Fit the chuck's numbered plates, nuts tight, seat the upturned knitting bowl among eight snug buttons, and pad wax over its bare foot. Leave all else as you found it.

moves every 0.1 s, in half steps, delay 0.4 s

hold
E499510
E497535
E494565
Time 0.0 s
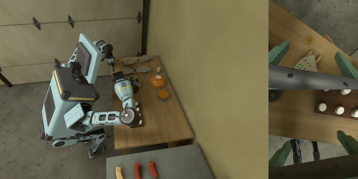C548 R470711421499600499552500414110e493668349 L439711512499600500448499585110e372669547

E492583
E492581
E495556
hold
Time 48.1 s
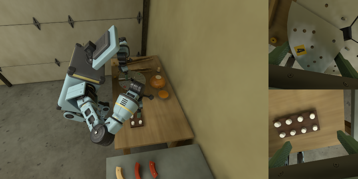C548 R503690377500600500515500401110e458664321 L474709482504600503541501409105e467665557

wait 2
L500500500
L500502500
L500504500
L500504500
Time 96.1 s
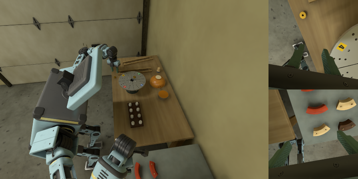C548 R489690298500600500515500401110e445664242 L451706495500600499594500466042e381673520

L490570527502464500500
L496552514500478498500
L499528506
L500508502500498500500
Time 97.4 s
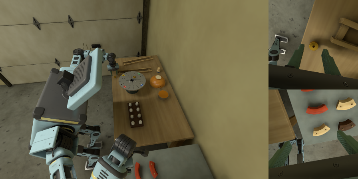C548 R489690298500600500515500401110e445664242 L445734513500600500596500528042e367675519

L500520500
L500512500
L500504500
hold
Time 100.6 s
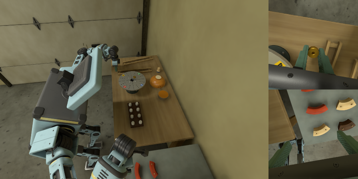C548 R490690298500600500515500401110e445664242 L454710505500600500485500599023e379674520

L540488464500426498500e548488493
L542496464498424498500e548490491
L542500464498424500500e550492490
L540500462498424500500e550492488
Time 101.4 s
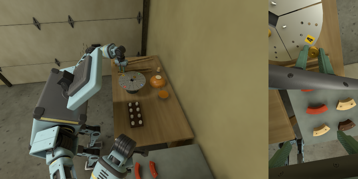C548 R489690298500600500515500401110e445664242 L470704490499600500404499529023e400669518

L537506467500432498500
L528514476498450500500
L517520484498468500500
L507516493500484500500
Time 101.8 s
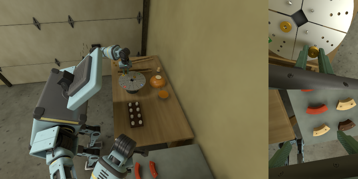C548 R489690298500600500515500401110e445664242 L479704482499600500404499473023e410667515

hold
hold
hold
L502500498
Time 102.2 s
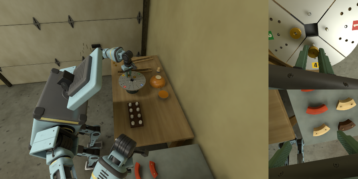C548 R490690298500600500515500401110e445664242 L485707477499600500418499443023e417668512

L505504497
L505508495
L502510498
L502510500
L500510500
L500512500
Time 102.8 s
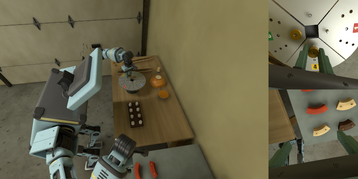C548 R489690298500600500515500401110e445664242 L485708477499600500418499442023e418668512

L500512500
L500510500
hold
hold
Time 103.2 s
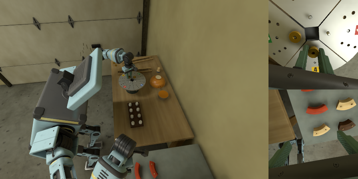C548 R489690298500600500515500401110e445664242 L486710477499600500418499442023e418669512

L500504500498548500500e498496502
L500502498498596500500
L500500498500614500500
L500500498500616500500
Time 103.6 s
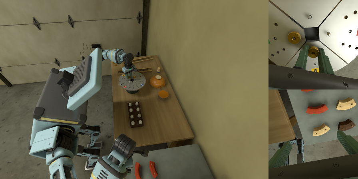C548 R489690298500600500515500401110e445664242 L485711477499600500418499442023e418669512

L498500500498616500500e498500502
L498500500500616500500
L498500500500616500500
L498500500500614500500e498500502
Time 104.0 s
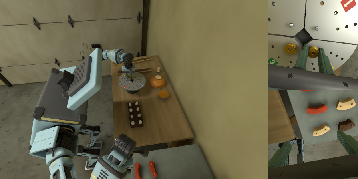C548 R489690299500600500515500401110e445664242 L485711477499600500400499506023e418670512

L498500500500614500500
L498500500498616500500
L498500500500616500500
L498500502500616500500e500500500
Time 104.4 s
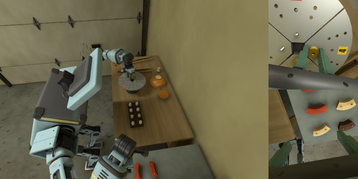C548 R490690298500600500515500401110e445664242 L485711477499600500440500580023e418670512

L498500502498614500500
L498500502500614500500
L498500502500616500500e500498500
L500500502500616500500
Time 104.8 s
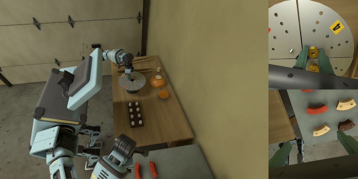C548 R490690298500600500515500401110e445664242 L485711477499600500522500598023e418671512

L500500502500616500500
L500500502500616500500
L500500502500614500500e500498500
L500500502500616500500
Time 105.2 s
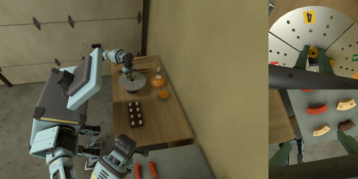C548 R490690298500600500515500401110e445664242 L485711477499600500588501547023e418671512

L500500502500616500500
L500500502500616500500
L502500502500614500500e500498500
L502500500500616500500
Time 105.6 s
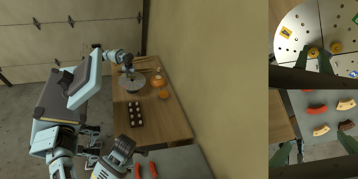C548 R490690298500600500515500401110e445664242 L485712477499600500593501463023e418671512

L502500500498616500500
L500500500498608500500
L500500500500568500500
hold
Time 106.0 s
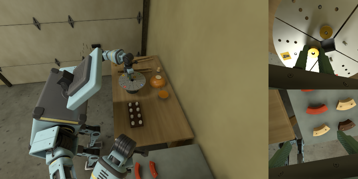C548 R489690298500600500515500401110e445664242 L486712477499600500532500405023e418672512

hold
hold
L502500500500502500510
L502500500500496500509
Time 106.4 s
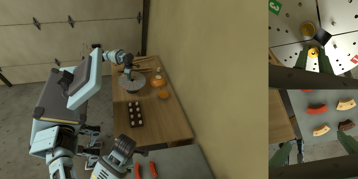C548 R490690298500600500515500401110e445664242 L486712477499600500471500404023e419673512

L500498500500454500500e493492503
L498496500500408500500
L498496500500388500500
L498500500500384500500
L500500500500382500500e500494500
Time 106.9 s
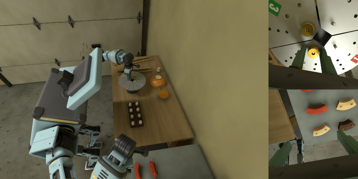C548 R489690298500600500515500401110e445664242 L486712477499600500471500404032e419673512

L500500500500382500500
L500500500500382500500
L500500502500382500500e500496500
L500500500500380500500
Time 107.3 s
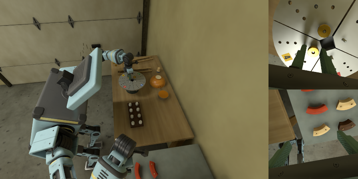C548 R489690298500600500515500401110e445664242 L485711477499600500545500411032e418672512

L500500500500380500500
L500500500500384502500e500494500
L500500500500382502500
L500498500500384500500
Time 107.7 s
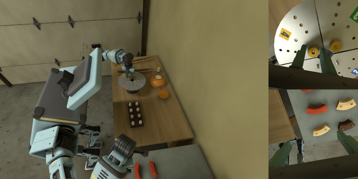C548 R489690298500600500515500401110e445664242 L485711477500600500598500478032e418671512

L500500500500382500500
L500500500500382500500e500494500
L500500500500382500500
L500500500500384500500
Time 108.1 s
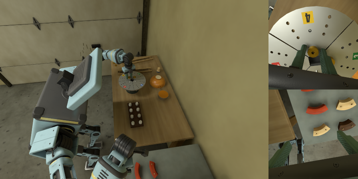C548 R489690298500600500515500401110e445664242 L485711477499600500578501562032e418670512

L500500500500382500500
L500500500500382502500e500494500
L500500500500382502500
L500500500500382500500
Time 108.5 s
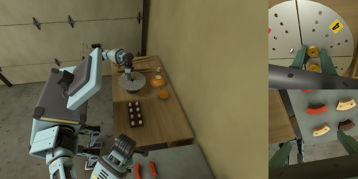C548 R490690298500600500515500401110e445664242 L485711477500600500502500600032e418670512

L500502500500382500500e498496502
L500500500500382500500
L500498500500384500500
L500500500500384500500e500494502
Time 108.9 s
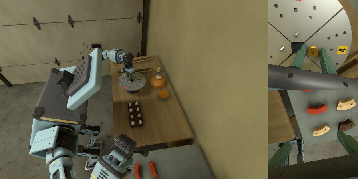C548 R490690298500600500515500401110e445664242 L485711477499600500424499565032e418670512

L500502500500390500467
L500500500500428500500
L500500500500478500500
L500500500500542500500
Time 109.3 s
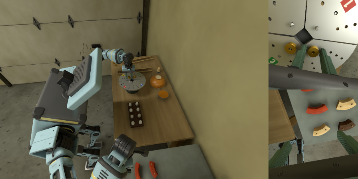C548 R489690298500600500515500401110e445664242 L485711477499600500401499483032e418669512

L500500500500592500500
L500500500500614500500e502498500
L500500500500618500500
L500500500500618500500
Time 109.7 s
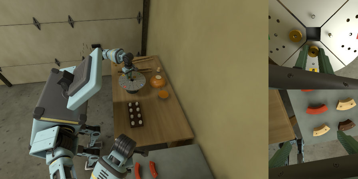C548 R489690298500600500515500401110e445664242 L485711477499600500423499436024e417669512

L500500500500618500500
L500500500500618500500e498500502
L500500500500618500500
L500500500500618500500
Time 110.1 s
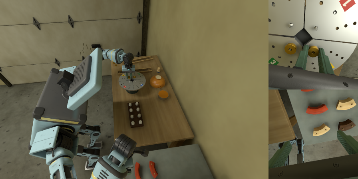C548 R489690298500600500515500401110e445664242 L485711477499600500400499508023e418669512

L500500500498616500500
L500500500498618500500e498496502
L500500500498618500500
L500500500498618500500
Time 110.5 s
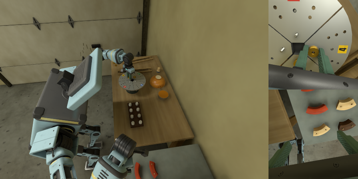C548 R489690298500600500515500401110e445664242 L485711477499600500443499582023e418670512

L500500500498618500500
L500500500498618500500e500500500
L500500500498616500500
L500500500500616500500
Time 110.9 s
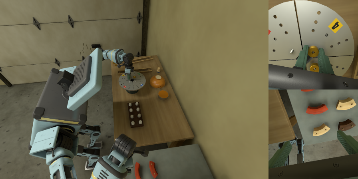C548 R489690298500600500515500401110e445664242 L485711477499600500527500596023e418670512

L500500502500618500500
L500500502498620500500e500500500
L500500502500618500500
L500500500500618500500
